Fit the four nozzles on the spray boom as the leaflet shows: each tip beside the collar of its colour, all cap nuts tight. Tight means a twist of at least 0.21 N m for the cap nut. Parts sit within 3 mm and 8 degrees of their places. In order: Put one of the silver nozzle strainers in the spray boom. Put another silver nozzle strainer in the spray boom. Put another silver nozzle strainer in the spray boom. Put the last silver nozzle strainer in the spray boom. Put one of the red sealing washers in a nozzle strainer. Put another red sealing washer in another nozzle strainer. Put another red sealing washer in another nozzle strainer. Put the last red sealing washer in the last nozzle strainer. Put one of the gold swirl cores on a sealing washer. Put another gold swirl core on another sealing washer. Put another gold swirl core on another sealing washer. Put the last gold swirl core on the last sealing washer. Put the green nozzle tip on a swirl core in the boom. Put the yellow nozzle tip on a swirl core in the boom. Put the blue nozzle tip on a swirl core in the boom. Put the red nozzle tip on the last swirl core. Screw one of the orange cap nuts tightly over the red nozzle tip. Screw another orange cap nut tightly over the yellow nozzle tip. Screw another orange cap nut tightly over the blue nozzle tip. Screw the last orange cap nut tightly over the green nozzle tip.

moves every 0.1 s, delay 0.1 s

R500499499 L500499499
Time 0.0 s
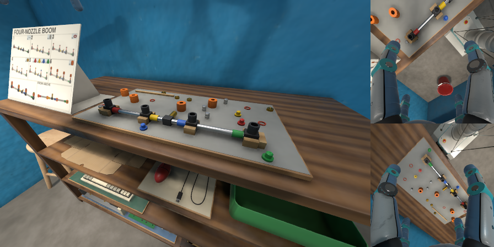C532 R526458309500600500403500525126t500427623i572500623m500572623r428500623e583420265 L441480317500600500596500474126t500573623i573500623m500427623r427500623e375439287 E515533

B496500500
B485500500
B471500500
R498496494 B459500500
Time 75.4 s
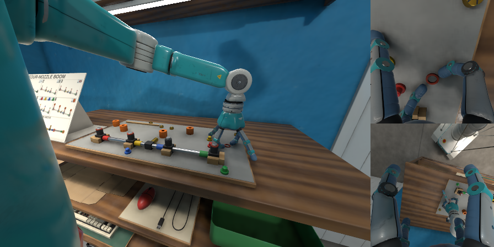C519 R567467277500600500430500571126t500427623i572500623m500572623r428500623e594428211 L538554339500600500586500551030t500522611i592500612m500478611r404500608e468481341 E547519

hold
Lt500496500m500504500
Lt500495500m500505500
L499499500m500505500
Lt500496500m500505500
Lt500496500m500505500
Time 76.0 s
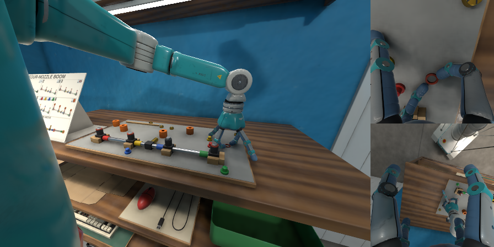C519 R567467277500600500430500571126t500427623i572500623m500572623r428500623e594428211 L538554339500600500586500551022t500517611i592500612m500482611r404500608e468481341 E547519

Lm500505500
Lt500496500m500505500
Lt500499499m500503498r500500501
Lt500497497i501500499m500506496r502500502
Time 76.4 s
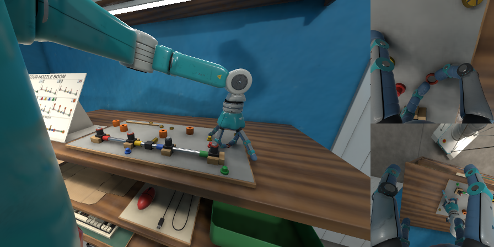C519 R567467277500600500430500571126t500427623i572500623m500572623r428500623e594428211 L538553339500600500586500551016t500515612i592500612m500485612r404500608e468481341 E547519

Li499500501r505500504
Lt500496497i497500502m500507496r505500504
Li497500502r505500504
Li497500502r505500504
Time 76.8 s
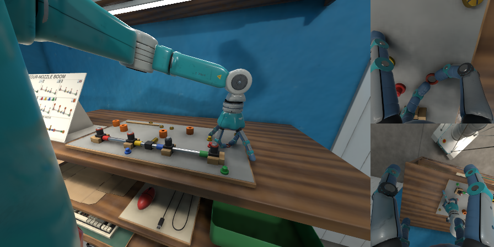C519 R567467277500600500430500571126t500427623i572500623m500572623r428500623e594428211 L538554339500600500586500551016t500515611i590500614m500486611r408500612e468481341 E547519

Li495500504r505500504
Li494500504r506500504
hold
Li497500502r506500504
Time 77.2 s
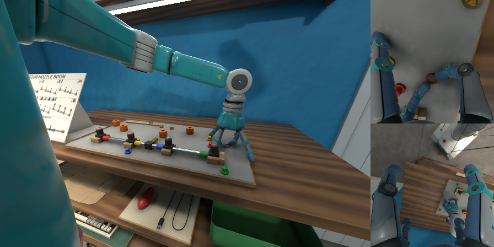C519 R567467277500600500430500571126t500427623i572500623m500572623r428500623e594428211 L538554339500600500586500551016t500515611i589500615m500486611r411500615e468481341 E547519

Li496500503
hold
L499496500
L499491500i498500501r506500504
L498485499
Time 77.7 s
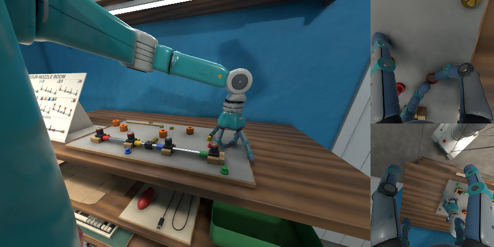C519 R567467277500600500430500571126t500427623i572500623m500572623r428500623e594428211 L538553339500600500586500551015t500515611i588500616m500486611r413500616e468481342 E547519

L496479498
L490474497
L480472496
L469474493
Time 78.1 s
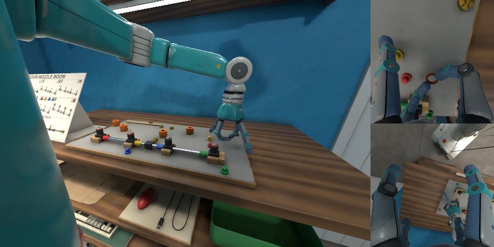C519 R567467277500600500430500571126t500427623i572500623m500572623r428500623e593428211 L536545339500600500586500551015t500515611i583500619m500486611r418500619e465476342 E547519

L461478491499499500500e462481505
L456483490
L455488490
L454493490
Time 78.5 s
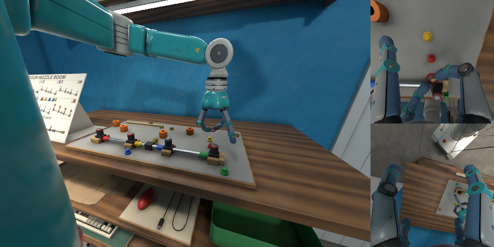C519 R567468277500600500430500571126t500427623i572500623m500572623r428500623e594428211 L521537336500600500586500551015t500515611i583500619m500486611r418500619e449469344 E547519

L453495490
L453497489
L455498490
L463502492
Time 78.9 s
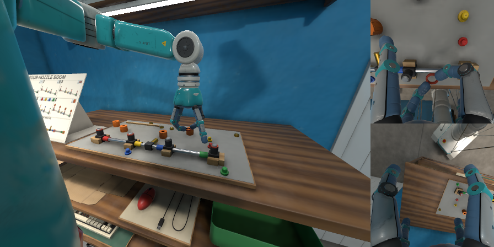C519 R567468277500600500430500571126t500427623i572500623m500572623r428500623e594428211 L501535331500600500586500551015t500515611i583500619m500486611r418500619e431465341 E547519

L473505494
L486504497
L495500499
L499499499
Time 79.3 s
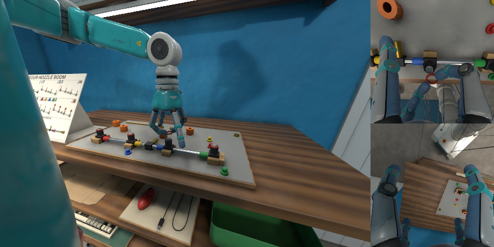C519 R567468277500600500430500571126t500427623i572500623m500572623r428500623e594428211 L489537328500600500586500551015t500515611i583500619m500486611r418500619e420463337 E547519

hold
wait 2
L500500501
L499501502
L497503502
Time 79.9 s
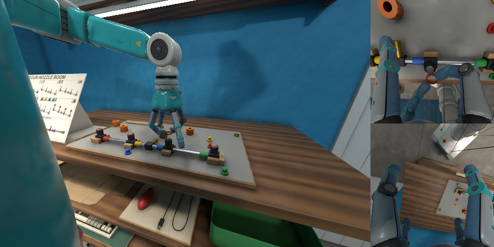C519 R567468277500600500430500571126t500427623i572500623m500572623r428500623e594428211 L489537328500600500586500551015t500515611i583500619m500486611r418500619e420463337 E547519

L497504502
L498504502500500499500
L499504501
L499504500
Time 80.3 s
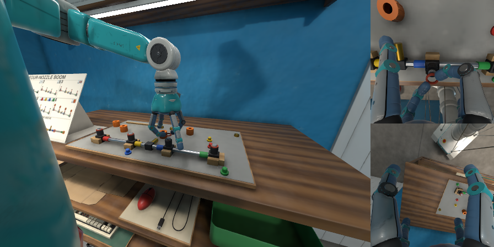C519 R567468277500600500430500571126t500427623i572500623m500572623r428500623e594428211 L488539330500600500586500551015t500515611i583500619m500486611r418500619e419464337 E547519

L500503499
L500502499
L500502500
L499502500
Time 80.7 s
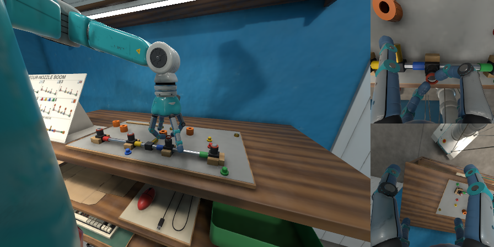C519 R567468277500600500430500571126t500427623i572500623m500572623r428500623e594428211 L488541330500600500586500551015t500515611i583500619m500486611r418500619e419464337 E547519

L499502499
L500502499
L500502499
L499502500
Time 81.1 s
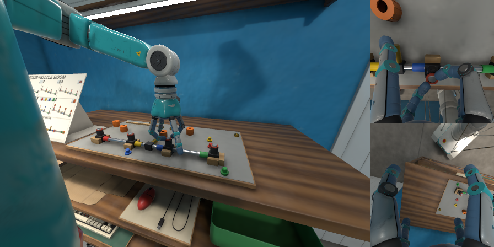C519 R567468277500600500430500571126t500427623i572500623m500572623r428500623e594428211 L488542330500600500586500551015t500515611i583500619m500486611r418500619e420465337 E547519

hold
L499499499
hold
hold
hold
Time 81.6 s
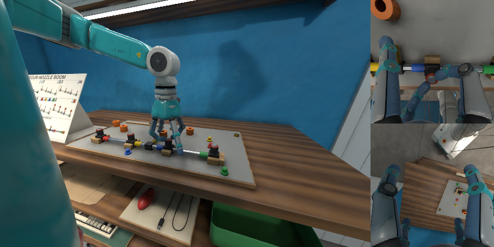C519 R567468277500600500430500571126t500427623i572500623m500572623r428500623e594428211 L488543330500600500586500551015t500515611i583500619m500486611r418500619e420465337 E547519

hold
L500499500
Lt500497499i503500498m500504498
Lt500499500i501500500m500501500
Lt500501500m500499500
Lt500503500m500497500
Lt500505500m500496500
Lt500506500i501500499m500493500r498500499
Lt500504500i507500495m500495500r492500495
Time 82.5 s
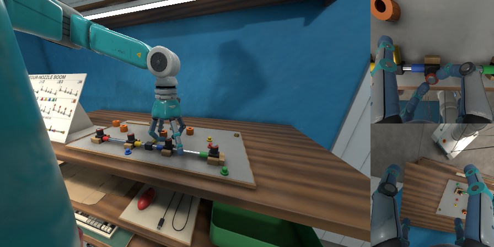C519 R567468277500600500430500571126t500427623i572500623m500572623r428500623e594428211 L489543330500600500586500551022t500518611i583500619m500483611r418500619e420465337 E547519

Li509500494r491500493
Li509500493r490500492
Li507500494r493500494
L499496500i503500497r493500494
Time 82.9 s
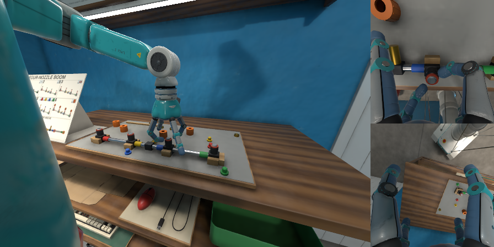C519 R567468277500600500430500571126t500427623i572500623m500572623r428500623e594428211 L489543330500600500586500551029t500521611i591500613m500479611r411500614e420465337 E547519

L498490503i505500495
L497486508r494500495
L494489519r497500497
L490493531r497500497
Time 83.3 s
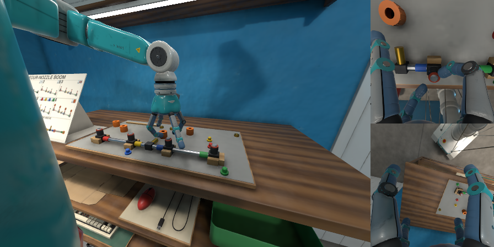C519 R567468277500600500430500571126t500427623i572500623m500572623r428500623e594428211 L488539332501600500586499551029t500522611i591500613m500479611r406500610e418464336 E547519

L487496543
L485498550r499500499
L485499552
L485499552
